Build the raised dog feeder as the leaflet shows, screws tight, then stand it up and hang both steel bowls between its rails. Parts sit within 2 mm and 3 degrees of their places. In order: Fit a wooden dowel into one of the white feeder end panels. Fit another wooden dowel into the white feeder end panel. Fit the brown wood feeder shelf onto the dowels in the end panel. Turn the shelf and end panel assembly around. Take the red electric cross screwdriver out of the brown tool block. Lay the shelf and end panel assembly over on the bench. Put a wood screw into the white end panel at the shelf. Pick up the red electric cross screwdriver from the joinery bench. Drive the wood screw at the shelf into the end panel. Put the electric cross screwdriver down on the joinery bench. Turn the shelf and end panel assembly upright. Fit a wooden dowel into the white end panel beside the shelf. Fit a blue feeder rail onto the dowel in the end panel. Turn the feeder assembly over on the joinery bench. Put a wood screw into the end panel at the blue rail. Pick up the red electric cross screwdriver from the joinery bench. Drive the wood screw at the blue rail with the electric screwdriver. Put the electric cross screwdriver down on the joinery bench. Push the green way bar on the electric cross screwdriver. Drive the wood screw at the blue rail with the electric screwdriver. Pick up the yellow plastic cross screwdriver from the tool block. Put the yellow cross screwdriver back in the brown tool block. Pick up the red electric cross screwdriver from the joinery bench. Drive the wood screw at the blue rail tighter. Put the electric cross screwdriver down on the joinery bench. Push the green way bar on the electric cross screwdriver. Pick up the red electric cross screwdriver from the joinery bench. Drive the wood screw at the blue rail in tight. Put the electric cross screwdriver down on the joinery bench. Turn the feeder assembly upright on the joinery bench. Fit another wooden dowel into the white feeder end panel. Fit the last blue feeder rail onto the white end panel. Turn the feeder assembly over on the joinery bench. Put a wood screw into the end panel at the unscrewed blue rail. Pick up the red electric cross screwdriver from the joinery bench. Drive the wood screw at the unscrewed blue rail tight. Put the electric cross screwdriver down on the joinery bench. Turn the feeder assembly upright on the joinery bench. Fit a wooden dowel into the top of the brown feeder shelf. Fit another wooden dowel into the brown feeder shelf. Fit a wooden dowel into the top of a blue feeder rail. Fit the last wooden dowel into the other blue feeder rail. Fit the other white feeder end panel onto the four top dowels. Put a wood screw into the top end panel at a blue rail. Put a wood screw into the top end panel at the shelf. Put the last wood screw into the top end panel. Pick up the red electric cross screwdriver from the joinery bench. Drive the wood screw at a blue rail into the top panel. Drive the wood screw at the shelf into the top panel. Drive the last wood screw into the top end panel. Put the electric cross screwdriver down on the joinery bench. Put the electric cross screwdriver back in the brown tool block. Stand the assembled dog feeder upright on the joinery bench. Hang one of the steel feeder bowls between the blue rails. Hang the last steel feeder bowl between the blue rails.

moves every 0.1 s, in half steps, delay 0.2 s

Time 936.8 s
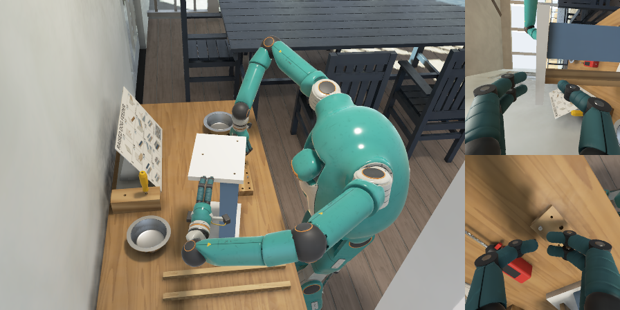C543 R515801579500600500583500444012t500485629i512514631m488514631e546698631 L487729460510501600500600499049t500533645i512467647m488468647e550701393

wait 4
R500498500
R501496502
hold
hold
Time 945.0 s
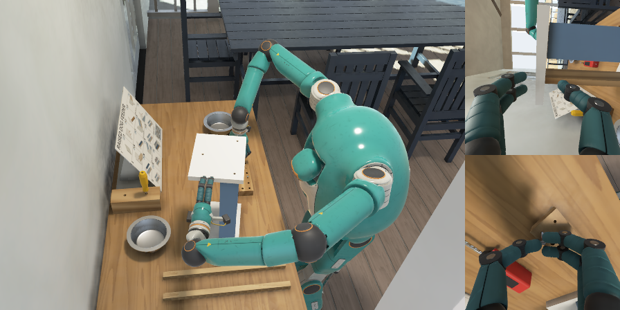C543 R515807580500600500583500444000t500490629i512508630m488506629e544701630 L487729460510501600500600499049t500533645i512467647m488468647e550701393

R501474502
R499468498
R499456496
R497446490500502500500
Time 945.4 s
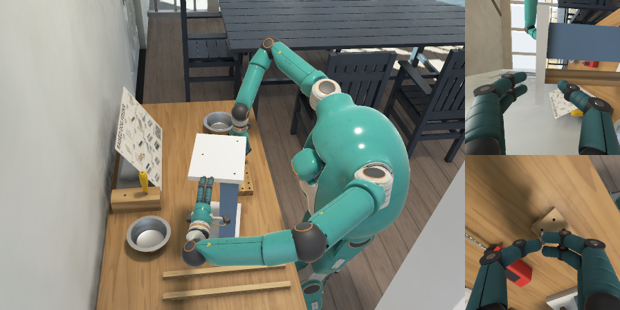C543 R514801580500600500583500444000t500490629i512508630m488506629e546698631 L487729460510501600500600499049t500533645i512467647m488468647e550701393

R492432479500508500500
R487424465500510500500
R483418453500512500500e487466479
R481416444499514498500
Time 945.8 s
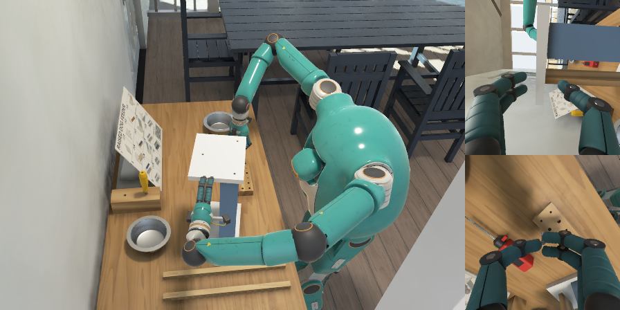C543 R513788576500600500581500441000t500490629i512508630m488506629e549693631 L487729460510501600500600499049t500533645i512467647m488468647e550701393

R479414444499516498500
R480416443500516500500
R483414443500512500500
R484414445500510500500
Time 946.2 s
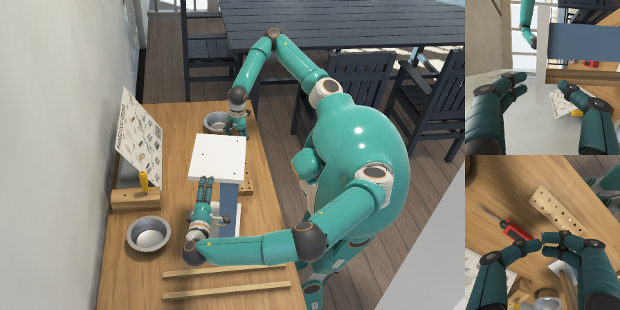C543 R510772566500600500575500434000t500490629i512508630m488506629e546687627 L487729460510501600500600499049t500533645i512467647m488468647e550701394

R489414444e480460460
R495416442500504500500
R497414442
R497414442
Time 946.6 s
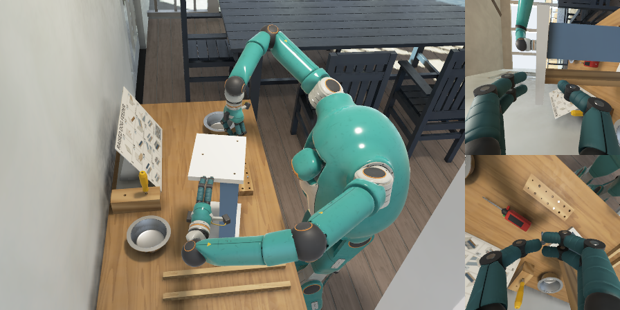C543 R507754554500600500570500429000t500490629i512508630m488506629e541680620 L487729460510501600500600499049t500533645i512467647m488468647e550701394

R496414444
R497412442t500502499i500499500
R497414442e492458449
R499414441
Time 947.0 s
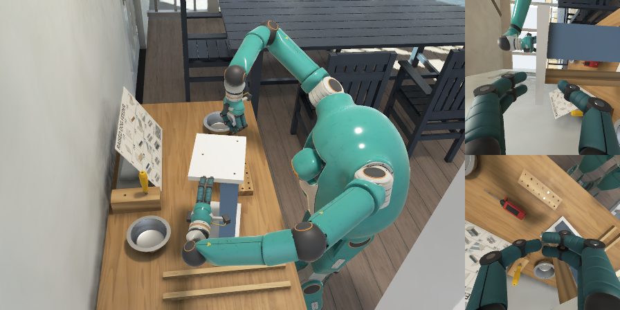C543 R506735542500600500570500428000t500490629i512508630m488506629e537672610 L487729460510501600500600499049t500533645i512467647m488468647e550701394

R498420440500502500500
R497428432500504500500
R496448421500510500500
R497468411500516500500
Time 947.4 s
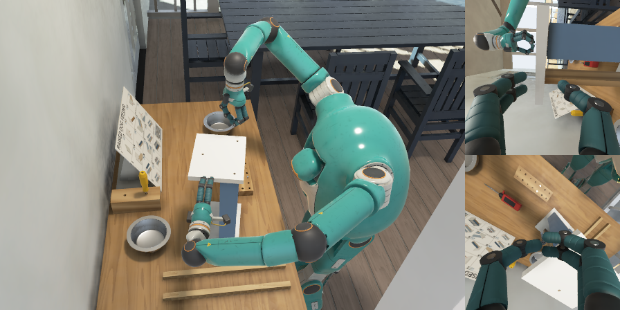C543 R506717529500600500569500428000t500491629i512508631m488506629e536664598 L487729460510501600500600499049t500533645i512467647m488468647e550701393

R498480402500520500500
R500486398500520500500
R498490400498520501500
R499490397498522501500i500497498
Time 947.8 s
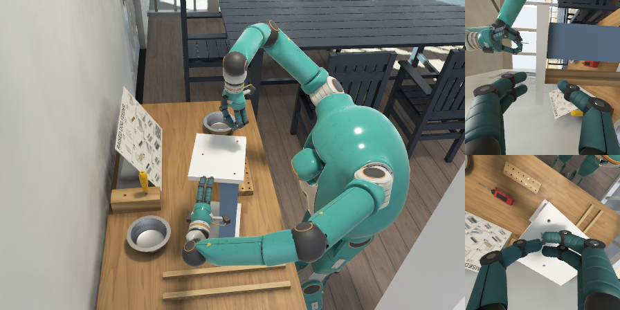C543 R506708510500600500561500421000t500491629i512508631m488506629e532659579 L487729460510501600500600499049t500533645i512467647m488468647e550701393

R499490397498522501500
R498494402498522501500m500499500
R496508421500518500500t500502499
R499520444500512500500
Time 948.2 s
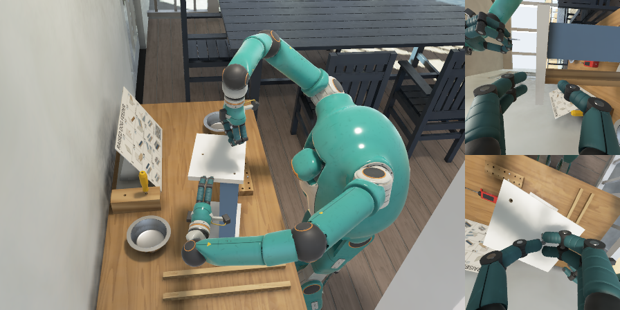C543 R506706488500600500548500412000t500491629i512508630m488506629e532658557 L487729460510501600500600499049t500533645i512467647m488468647e550701393

R500526470498506501500
R500526490t500501499i500498499
R499518498
R500508500
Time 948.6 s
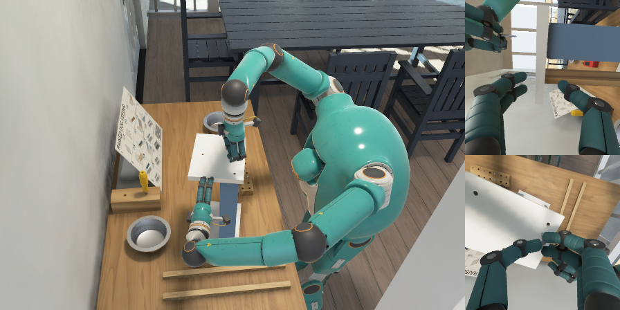C543 R505709475500600500539500408000t500491629i512508630m488505629e533661544 L487729459510501600500600499049t500533645i512467647m488468647e550701393

R500502500
hold
hold
hold
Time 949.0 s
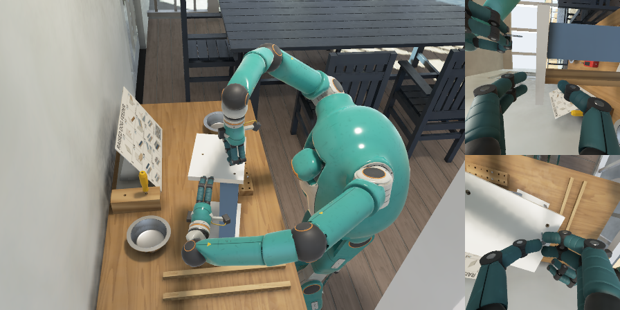C543 R506712475500600500539500408000t500491629i512508630m488505629e532662544 L487729460510501600500600499049t500533645i512467647m488468647e550701393

hold
R502506499497500500500
R505512496
R506518495494500499500e498498507
R508522494493500498500
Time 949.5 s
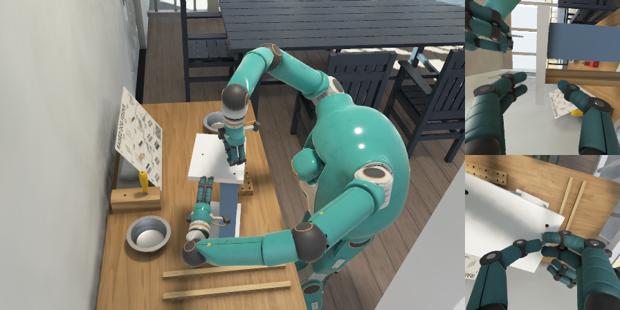C543 R506713474500600499539499408000t500491629i512508630m488505629e532662545 L487729460510501600500600499049t500533645i512467647m488468647e550701393

R508520494493500498500
R506516495493500498500
R503508498
hold
